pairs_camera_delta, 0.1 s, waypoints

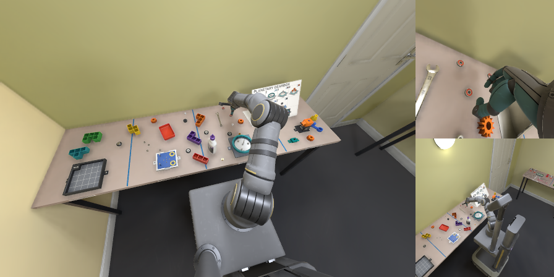R 169 -181 931, 0 58 82, 36 -76 54, 16, tips 13 17 90, 15 56 90, 5 37 61. Base. Camera 716, 0 -57 -82

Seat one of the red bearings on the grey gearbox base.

position x=-5 y=-5 z=+15 rotation rx=+0.3 ry=-1.1 rz=-1.6 grip=-3 thumb thumb_x=+0 thumb_y=+3 thumb_z=-1 index index_x=+1 index_y=-2 index_z=-1 middle middle_x=+0 middle_y=+0 middle_z=-1 | base forward=+0 left=+0 turn_left=+0.0
